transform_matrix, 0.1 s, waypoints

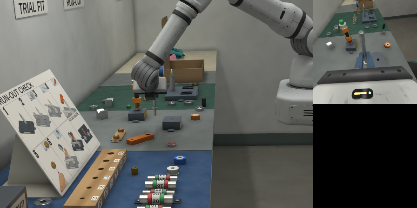R 597 138 134, 14 -86 -50, -99 -16 -1, 9. Camera 87 1788 514, 28 -93 -23, -96 -28 -5
matrix: 0.070 -0.987 0.145 0.597 -0.493 -0.160 -0.855 0.138 0.867 -0.012 -0.498 0.134; gripper: 0.009

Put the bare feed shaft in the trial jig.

matrix: 0.069 -0.988 0.140 0.559 -0.493 -0.156 -0.856 0.108 0.867 -0.010 -0.498 0.130; gripper: 0.000
